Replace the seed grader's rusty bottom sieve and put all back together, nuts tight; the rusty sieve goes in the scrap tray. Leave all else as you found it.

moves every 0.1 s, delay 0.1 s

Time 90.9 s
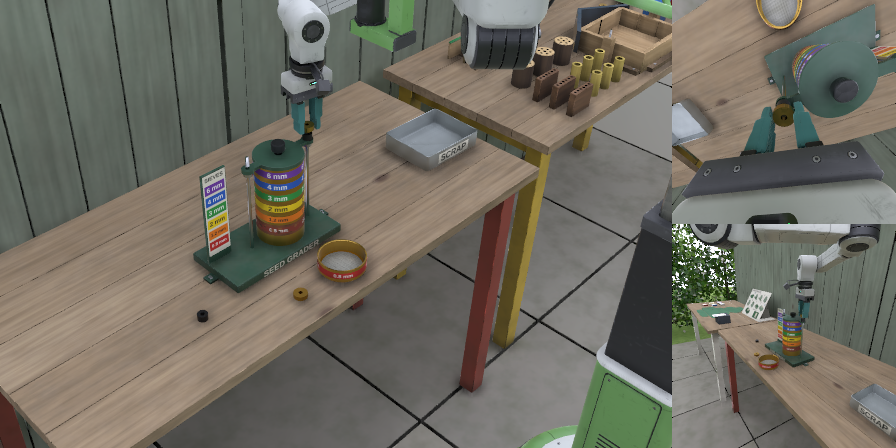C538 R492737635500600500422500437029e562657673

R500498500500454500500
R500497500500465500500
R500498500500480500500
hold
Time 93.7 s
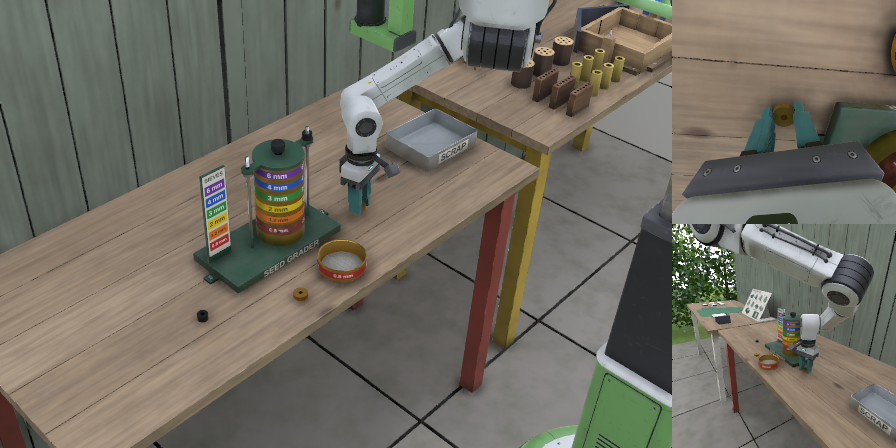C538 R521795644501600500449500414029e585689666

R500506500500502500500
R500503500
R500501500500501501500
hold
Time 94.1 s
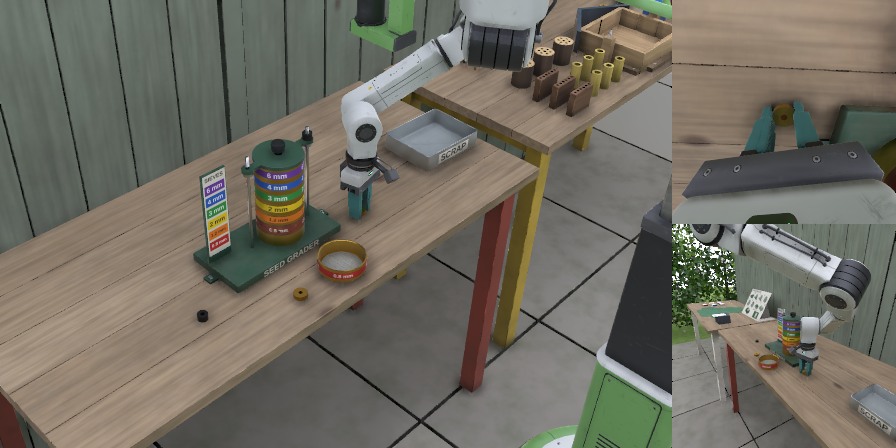C538 R521798644500600500447500415029e585691665

R500501500500500500500
hold
R500500500
hold
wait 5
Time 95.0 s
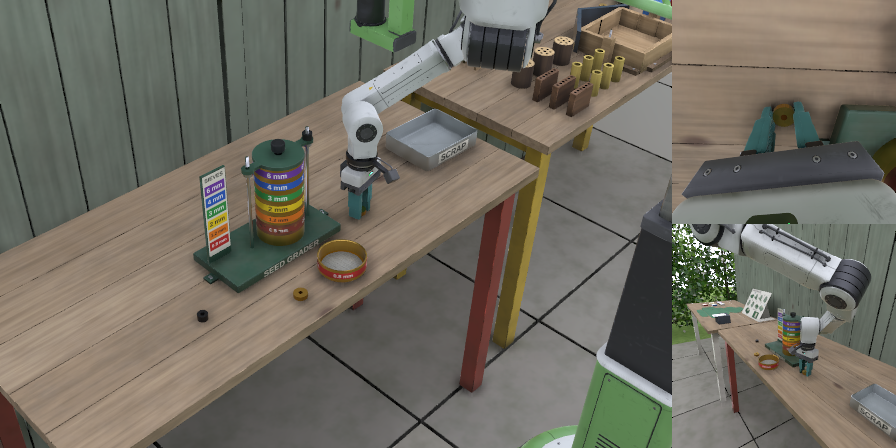C538 R521798644500600500447500415029e585691665

hold
R500500500500500500510
R500500500500500500509
hold
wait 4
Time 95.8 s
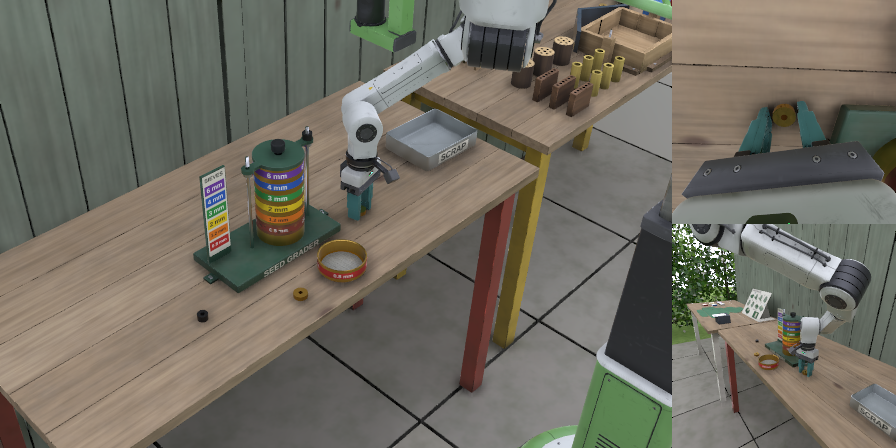C538 R521798644500600500447500415038e585691665

R500494500
R500485500500501500500
R498474496
R496465491500502500500
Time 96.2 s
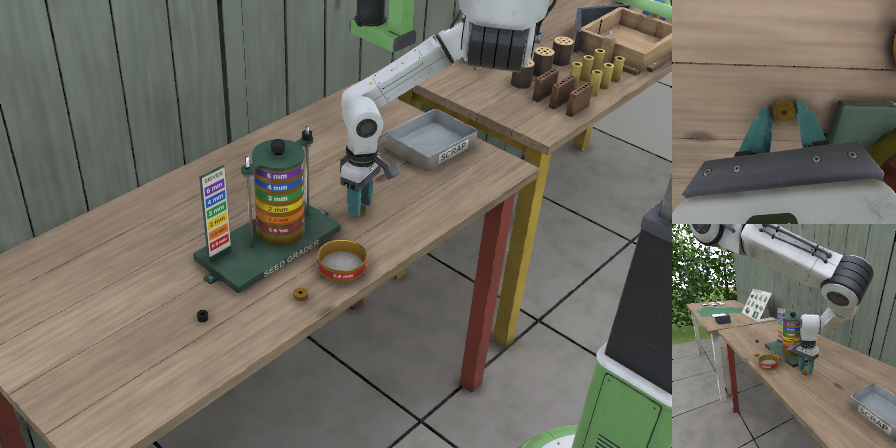C538 R521793644500600500446500416038e586689666

R492457487500502500500e499480507
R490452484500502500500e496479507
R487450483e491479507
R485450484500502500500e487478507
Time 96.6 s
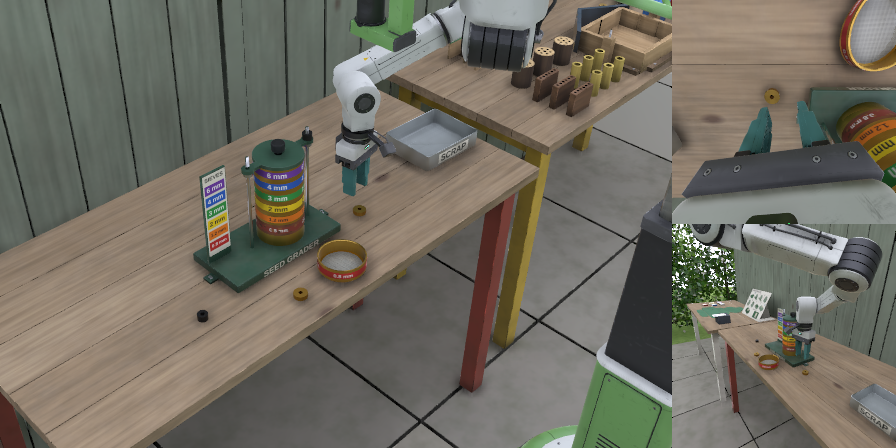C538 R517774638500600500444500417038e585681669

R482451486e484477507
R479451488500502499500e480477507
R476452490500503499500e476479505
R474454493500503500500
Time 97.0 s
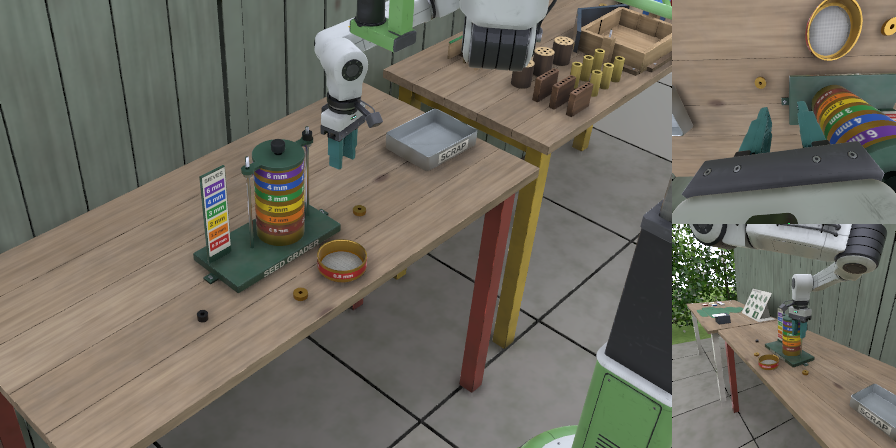C538 R509753632500600500441500419038e578671672

R473459497499504500500
R473465501499505500500
R476476505500505500500
R479489509500506500500
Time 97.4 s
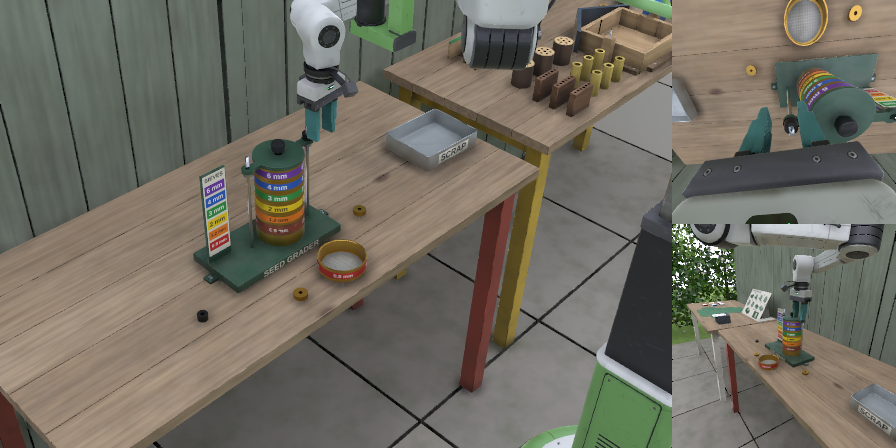C538 R498736631500600500436500423038e568662673

R484503509500507500500
R491514508500507500500
R496517506500506500500
R499513503500506501472
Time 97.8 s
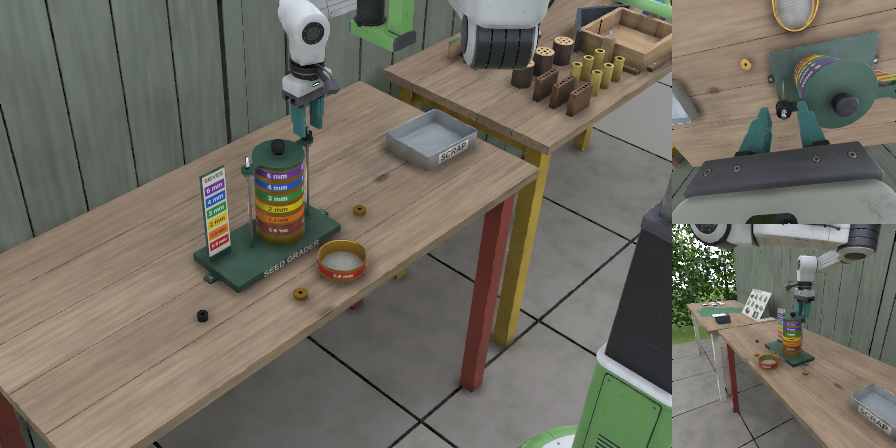C538 R492738635501600500429500430038e563662672

R500508500
R500503500500502500500
hold
hold
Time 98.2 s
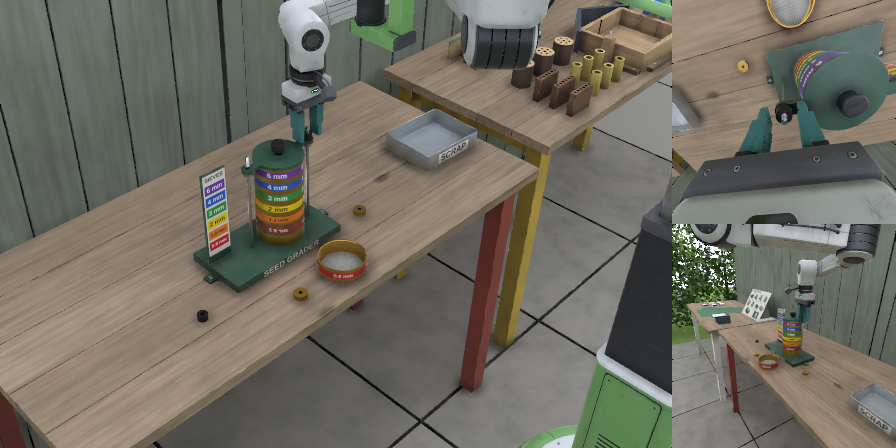C538 R492741635500600500425500433032e563665672

R501500499
hold
hold
hold
R500494500
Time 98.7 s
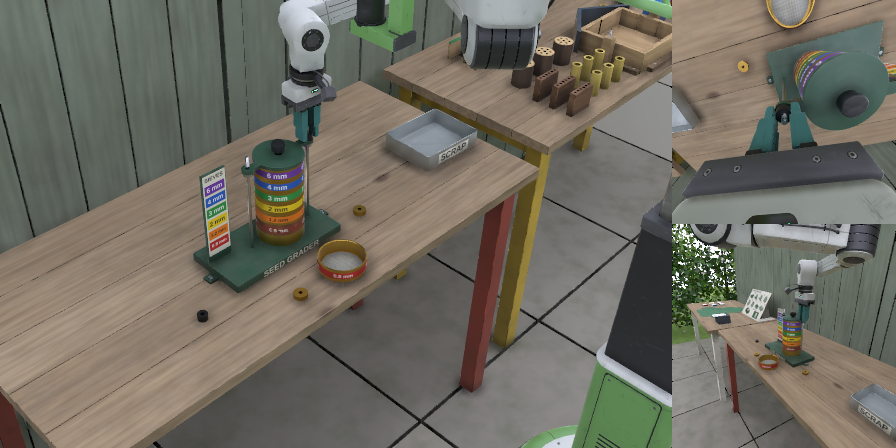C538 R492741635500600500425500433021e563665672

R500487500500501500500
R500477499501502500500
R501471499500503500500e503488501
R504476506500503500500e511490502
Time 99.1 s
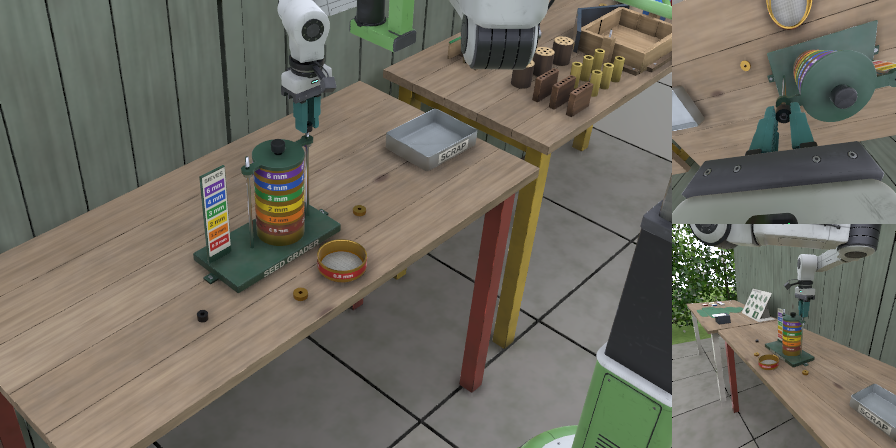C538 R492734635500600500424500435021e564661673

R509488516500503500500
R512503524500503500500
R513517527500504500500
R513532527500504500500
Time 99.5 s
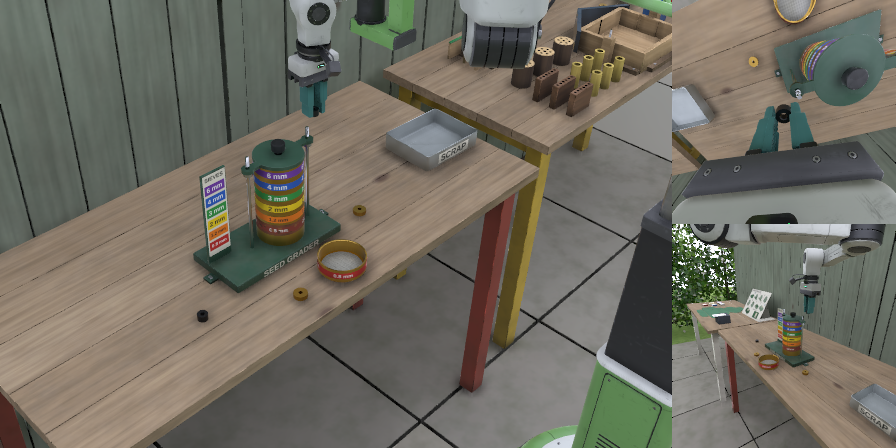C538 R496731643500600500421500439021e570659673

R512543525500504500500
R511549522500504500500
R509550518501504500500
R508551515501504500500
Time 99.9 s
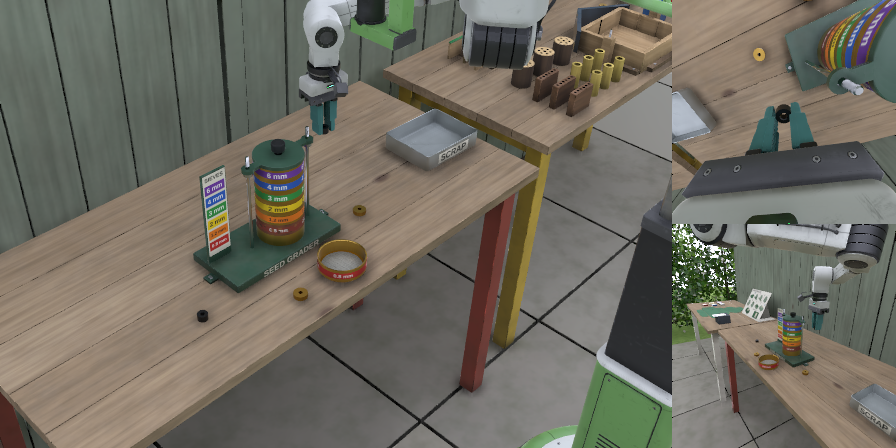C538 R500751653500600499417500444021e577668672

R507552513500504500500e505533493
R506553513500504500500
R505552512501504501500
R505551511501504501500
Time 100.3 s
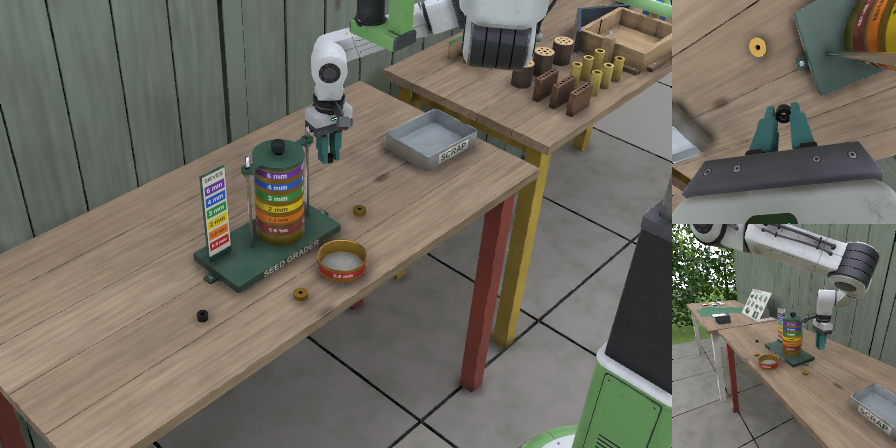C538 R503774659501600499414500449021e579681669

R505548509500503500500
R504539508500503500500
R503529505500503500500e498519492
R502519503501502500500
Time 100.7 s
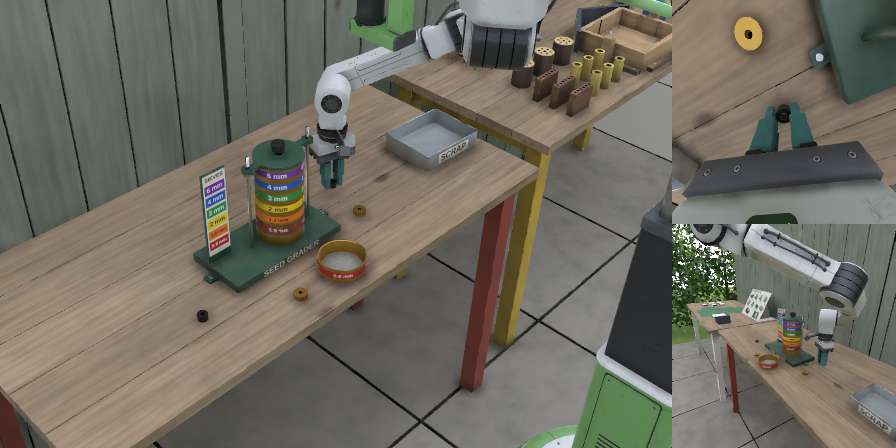C538 R505793663500600500412500453021e577692666

R501512501501502500500
R500507500
R499504499500501500500
hold
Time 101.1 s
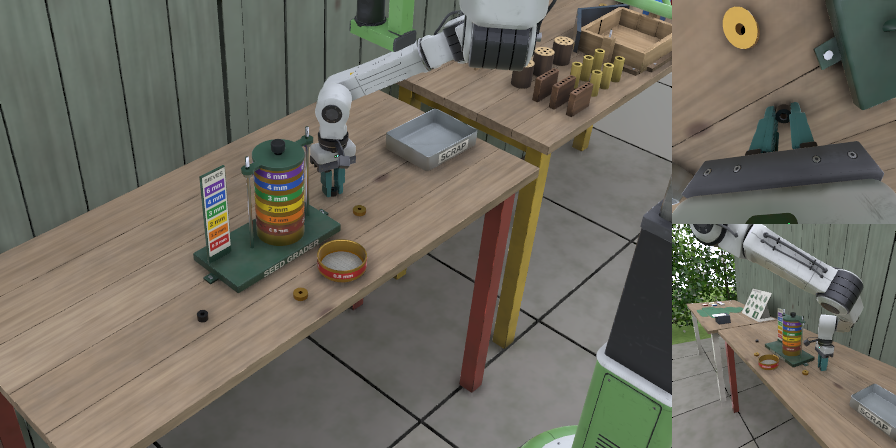C538 R505798663500600500411500455021e576697664

hold
R500500500
hold
hold
hold
R500500500500500500517
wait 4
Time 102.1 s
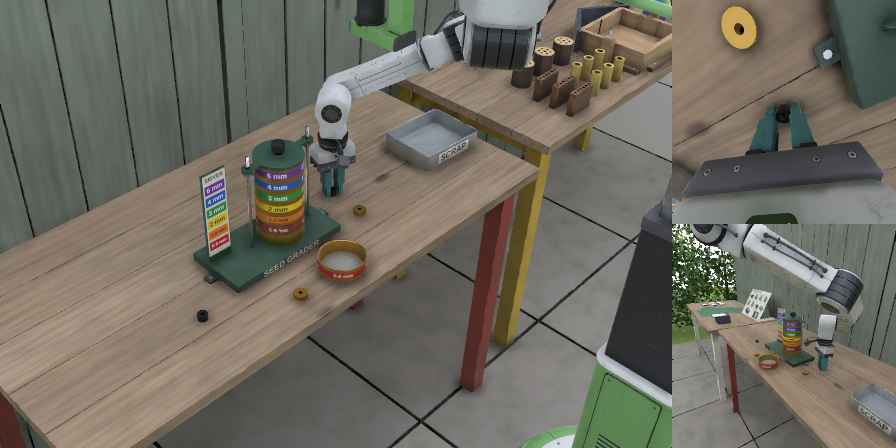C538 R505798663500600500410500456023e576697664

hold
R500499500
R500492500
R500483499500499500500
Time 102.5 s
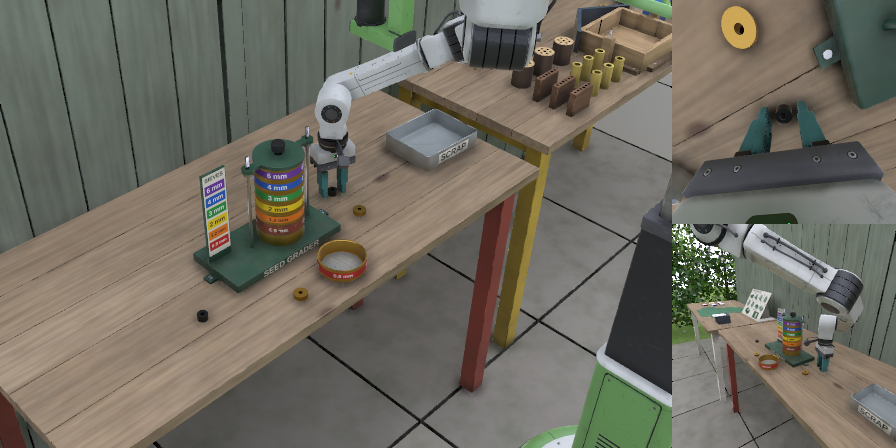C538 R505798663500600500410500456038e576697664

R497472497500498500500
R494463495500497500500
R490456492
R488452489499498500500e498477508
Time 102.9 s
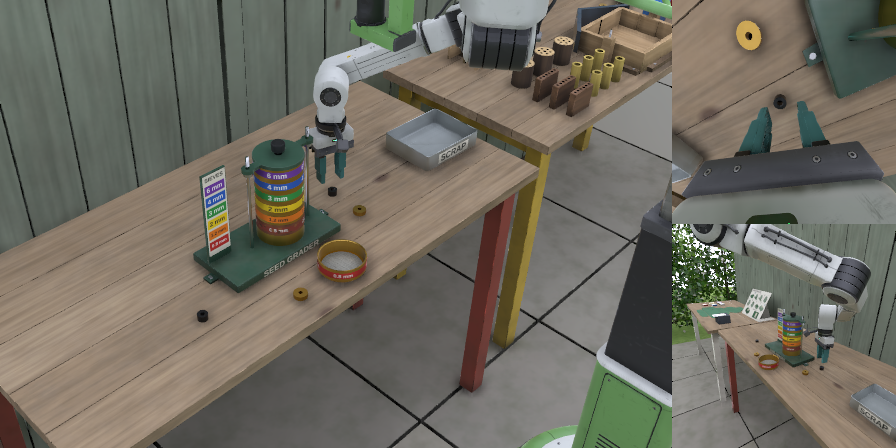C538 R503784662500600500412500453038e577690667

R485451487
R483451486500499500500
R479452484500500500500
R477453482500502500500
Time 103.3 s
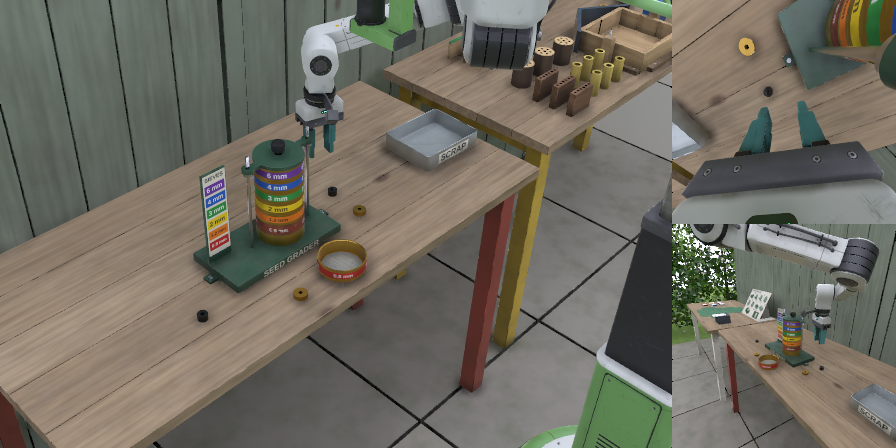C538 R497763656500600500413500451038e574679670

R475456479500503500500
R474458477500504500500e473484501
R475462473500505500500
R477466469500506500500
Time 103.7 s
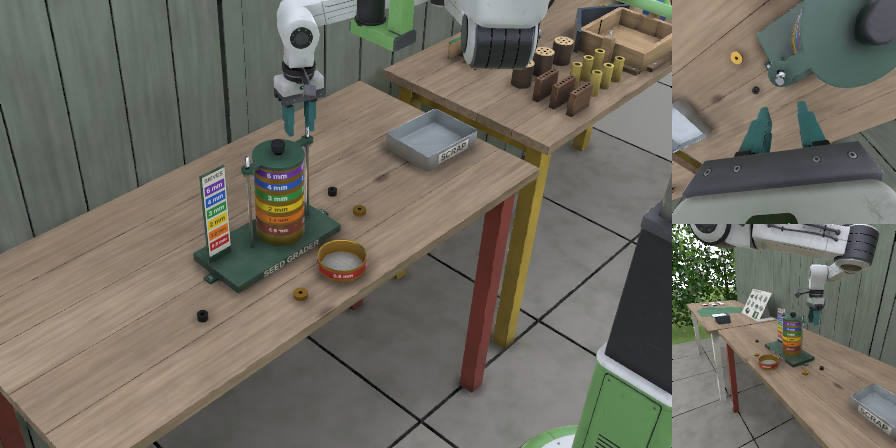C538 R486744647500600500410500456038e564669672

R481472465499506500500
R484478463499506500500
R490485464500507500500
R493491466500507500500
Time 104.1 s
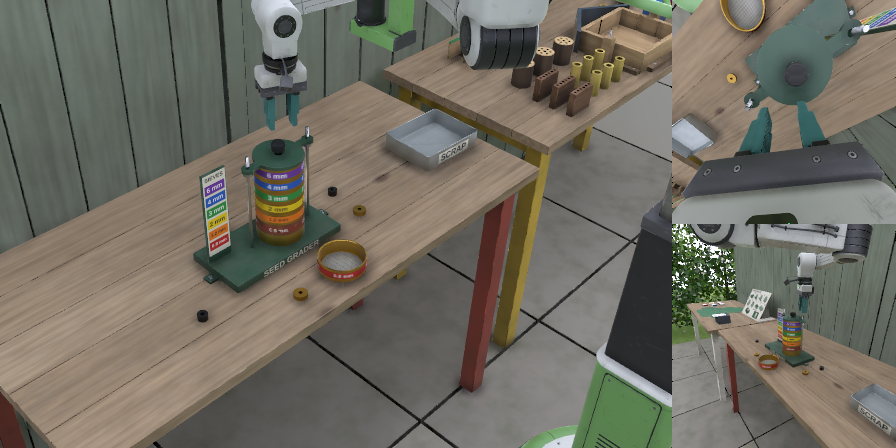C538 R478733631500600500407500464038e552664670

R497500473500507500500
R499508481500507500500
R501515490500506500500
R502519497500505500500
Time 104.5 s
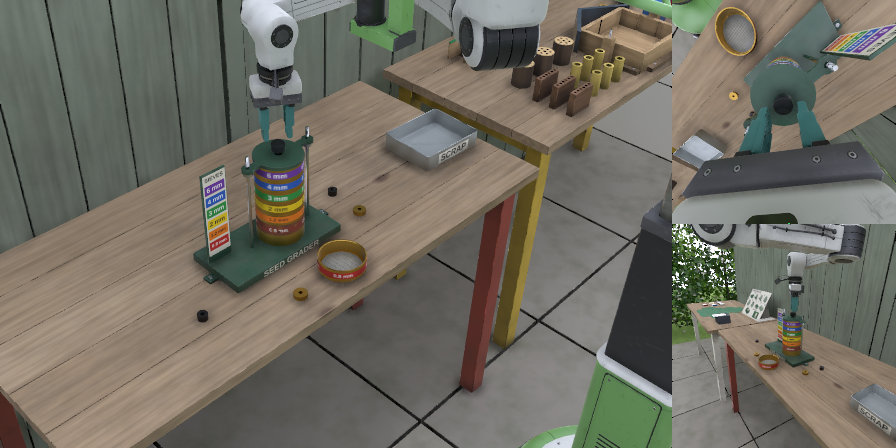C538 R477734621500600500403500475038e544664668

R501517500500505500500
R500511500500505500479
R500506500
hold
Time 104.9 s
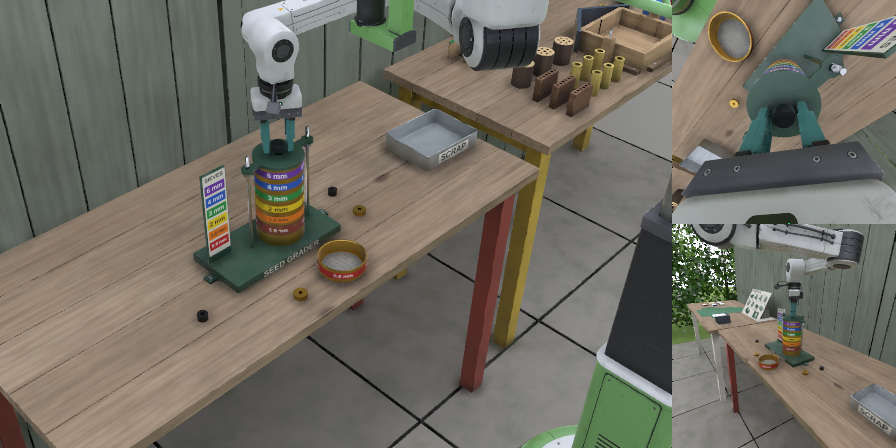C538 R477740621500600500402500482038e544668668

hold
R500500500
hold
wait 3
R500494500
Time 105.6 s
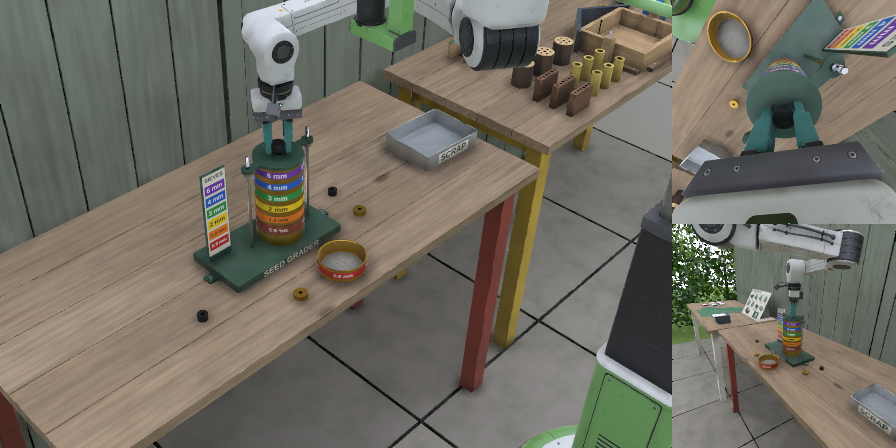C538 R477740621500600500402500482029e544669667

R500487500
R501475499
R501466499e501485502
R499467503500501500500
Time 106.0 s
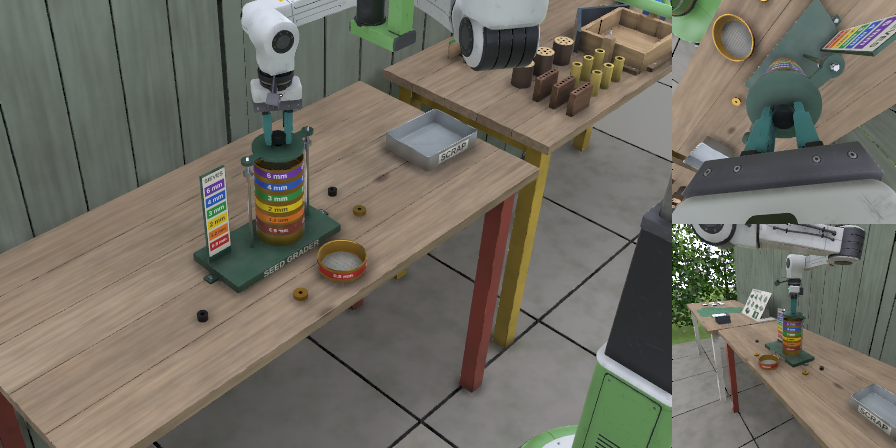C538 R477733621500600500402500482029e544666668

R497475509499503500500
R495486520500505500500
R493496530500507500500
R494506537500510500500
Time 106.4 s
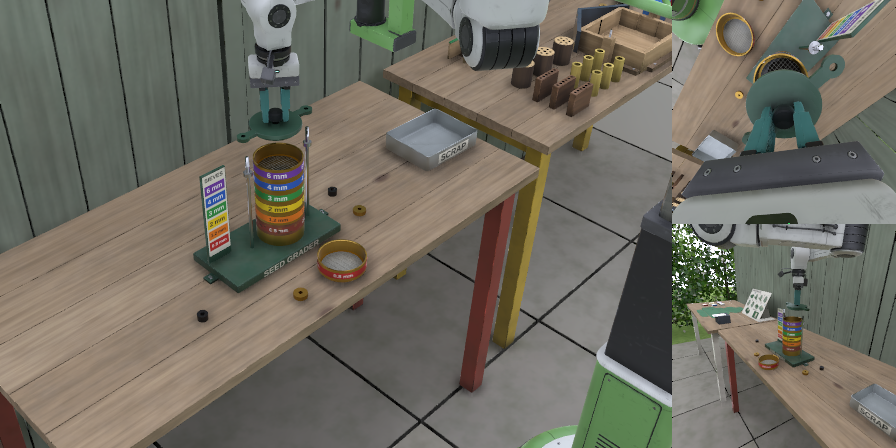C538 R476725627500600500401500487029e546661669

R495514541500511500500
R498521542500512500500
R501526542500513500500
R504531540501514500500
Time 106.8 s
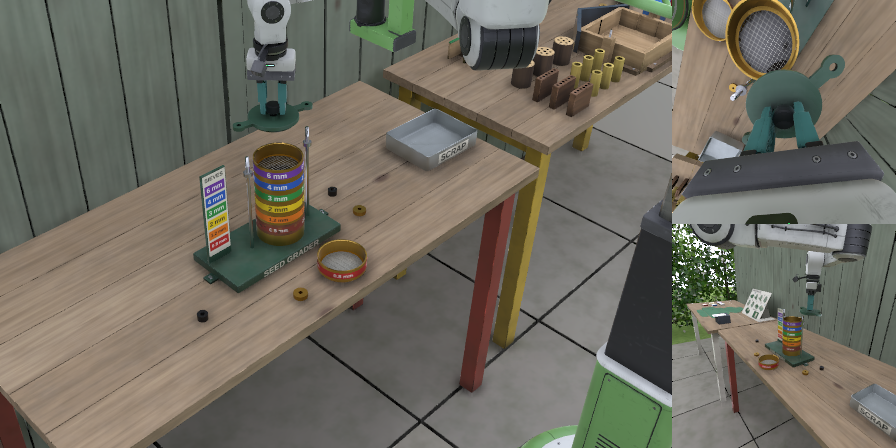C538 R474732645500600499400500504029e551663670

R506535537501515500500
R508539533500515501500
R510540530500515501500
R510541527501515500500
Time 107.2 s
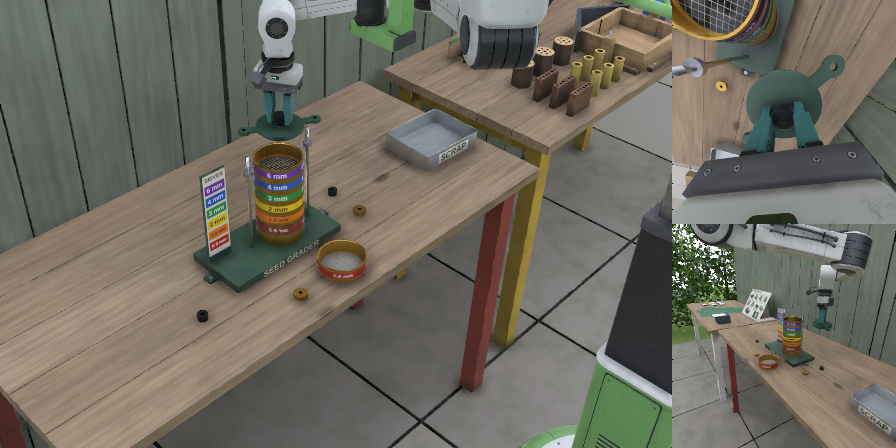C538 R477749660500600499404500527029e556672670

R510541524501515500500
R510541523500514500500e506526494
R510539522500514500500
R509538520500513500500
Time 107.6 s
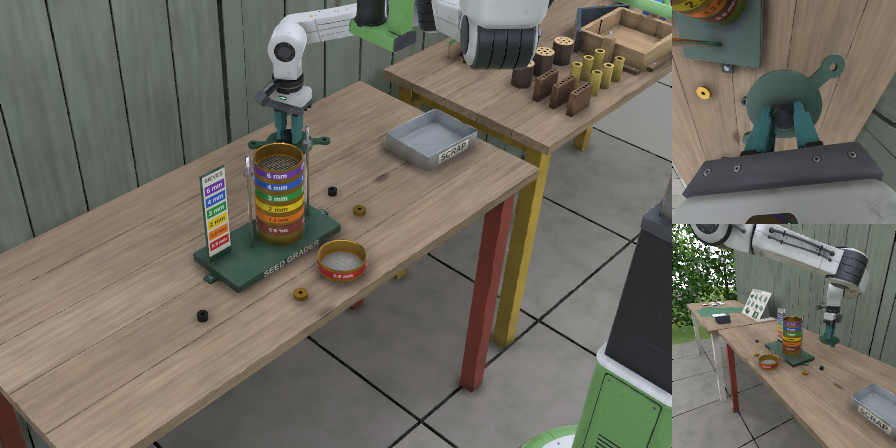C538 R481767671500600500412500547029e559682668

R509536519501512500500
R508533517500510500500
R506529515500509500500
R505524512500507500500
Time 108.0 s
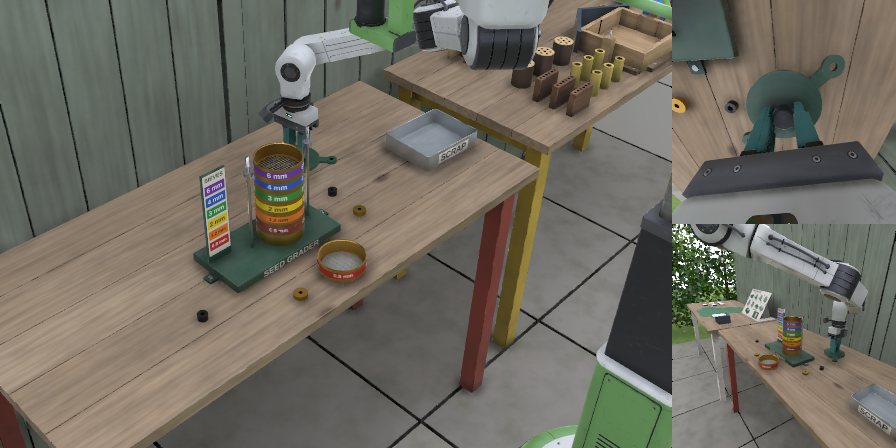C538 R484783679500600499421501562029e559691665

R504521509501506500500
R503515505
R501510501
R500505500
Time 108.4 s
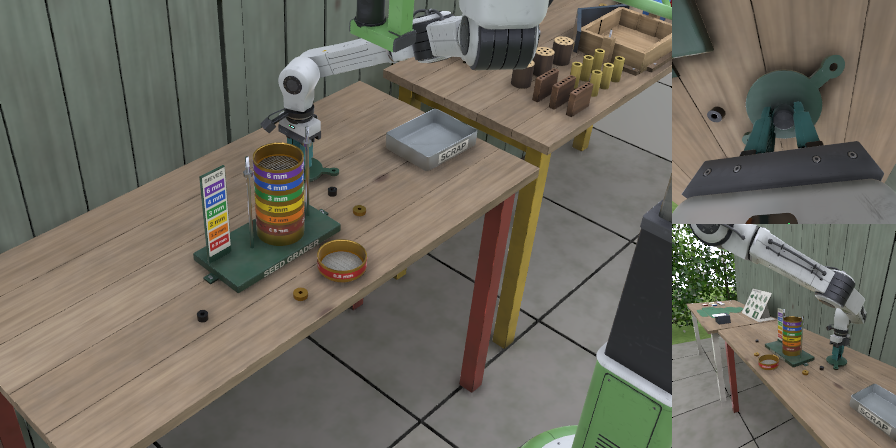C538 R486792683500600500426500567029e557697662

R500503500
hold
hold
R500499500
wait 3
R500500500500500500511
hold
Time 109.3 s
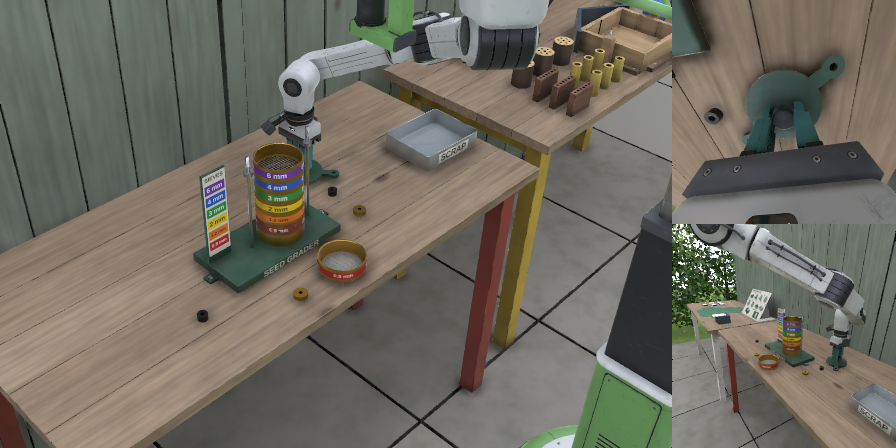C538 R486793683500600500426500567029e557697662

hold
hold
hold
hold
R500496499500501500500
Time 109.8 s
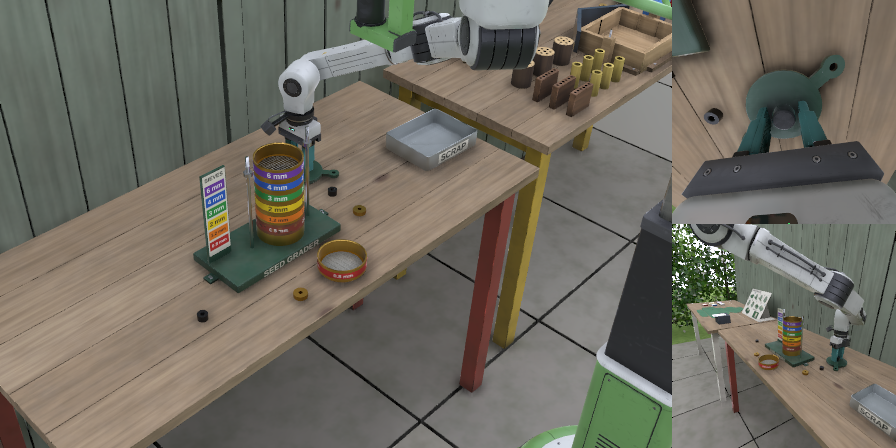C538 R486793683501600500426500567040e556697662

R500488500500502501500
R500478499500503501500
R499467496500504500500
R497460490500505499500
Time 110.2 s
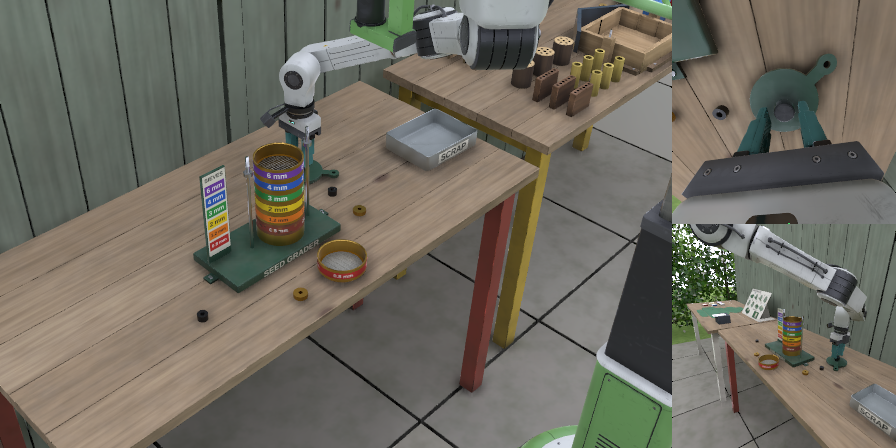C538 R486786682500600500428500570040e559695663

R495457483499506500500
R493457477499506500481
R491458472500506500500
R490459467500506500500
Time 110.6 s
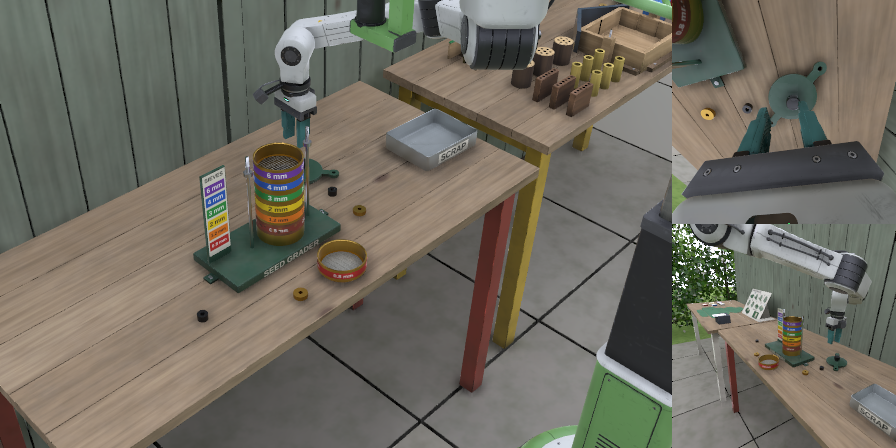C538 R483768674500600500434500576040e562685668

R490460464500507500500
R489461462499507499500e490487502
R488465461499507499500e487488501
R488469461500507500500e485489500
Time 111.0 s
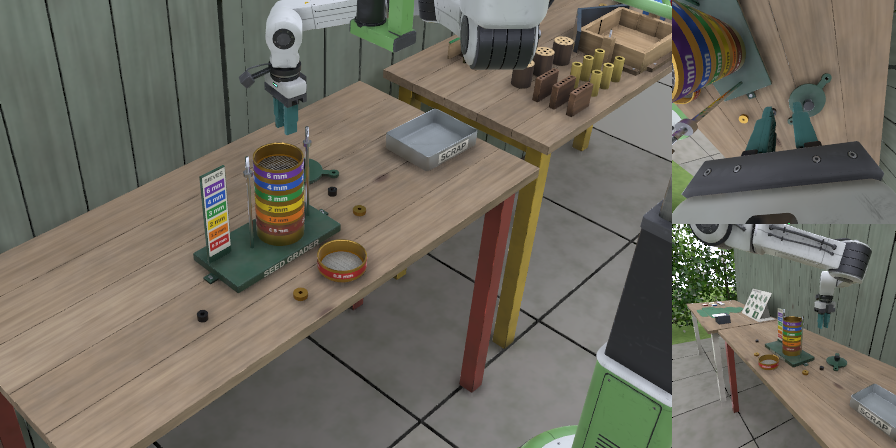C538 R478751658500600500443500582022e560677670

R489473461500507500500e483490499
R490479462499506500500
R491487464499506500500
R493495469500505500500
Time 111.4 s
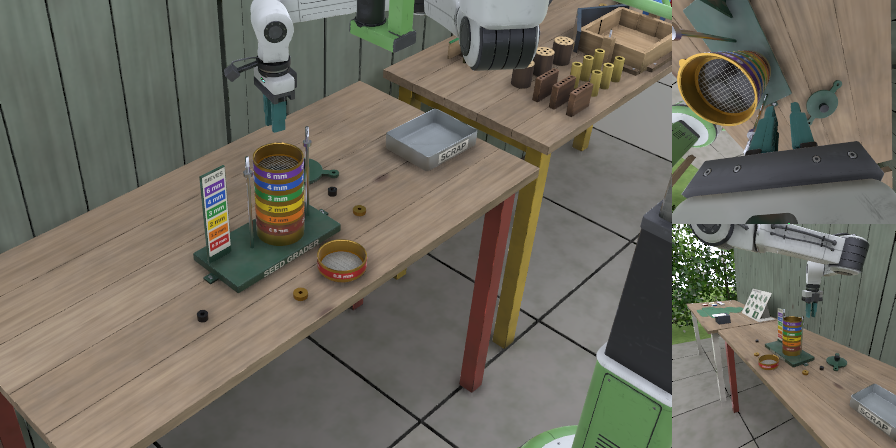C538 R474740642500600500451500587021e553673669

R494503475500504500500
R496511482500504500500
R499518491
R500519498500501500500
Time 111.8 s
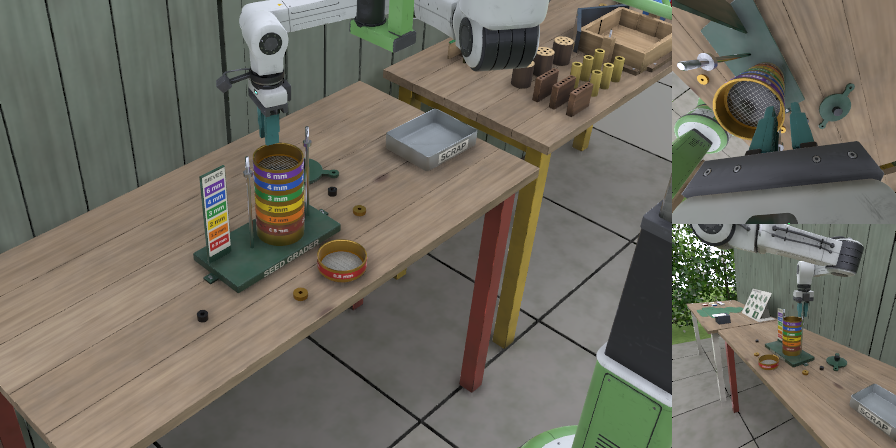C538 R472743632500600500457500590021e546674667

R500514501
R500509501500500500479
hold
R500501500
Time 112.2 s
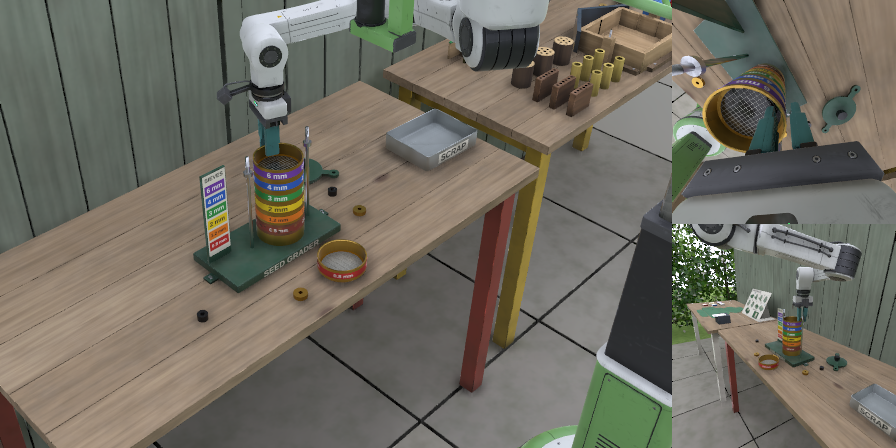C538 R472748632500600500457500590021e546678666

hold
hold
hold
hold
hold
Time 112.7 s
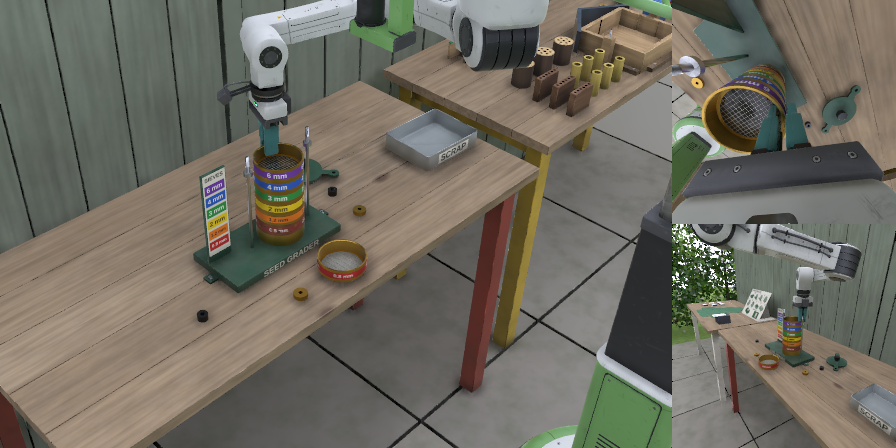C538 R472749632500600500457500590007e546678666

hold
R501494500
R500488500
R498483504500501500500
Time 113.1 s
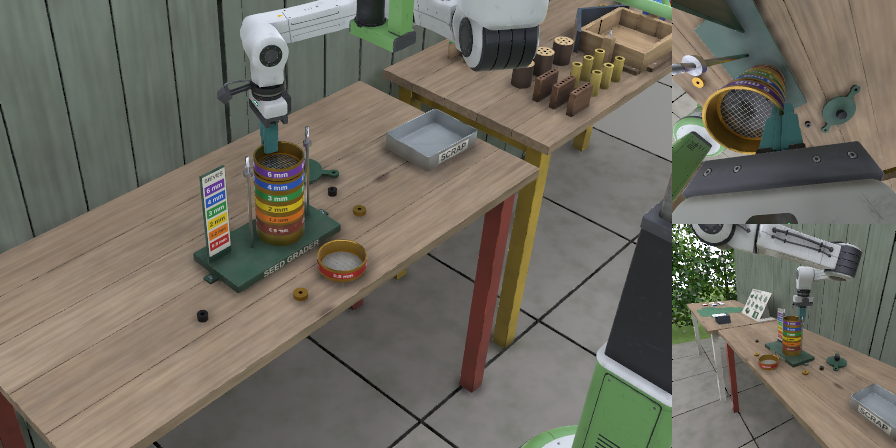C538 R472747632500600500457500590004e546677667

R495481510500503500500
R490483521499505500500
R484488529499505500500
R480494535500506500500
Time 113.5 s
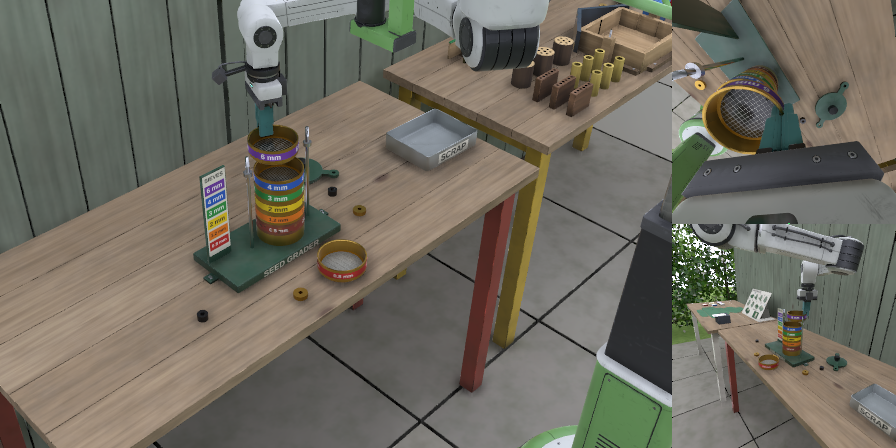C538 R468740639500600500462500593004e546673667

R478500538501506500500
R479508538500506500500
R482517536500506500500
R485528530500505500500
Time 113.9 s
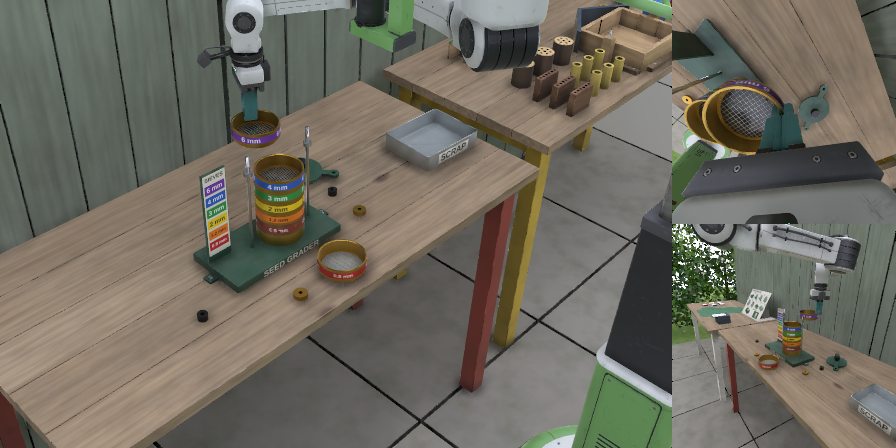C538 R459742655500600499471501596004e541672666

R488537524501505500500
R493545517501504500500
R496550512500503501500
R498553508500503501500
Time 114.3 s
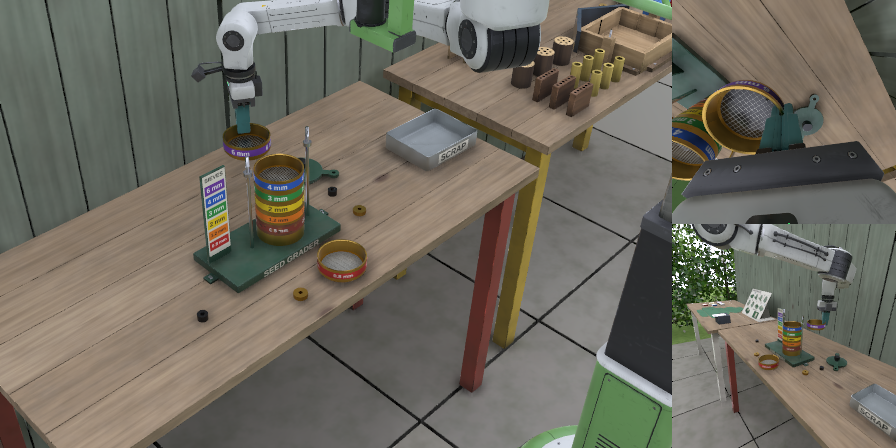C538 R455759665501600500477500597004e535679662

R500554504500503500500
R501551502501502500500
R502547501
R502538499500501500500
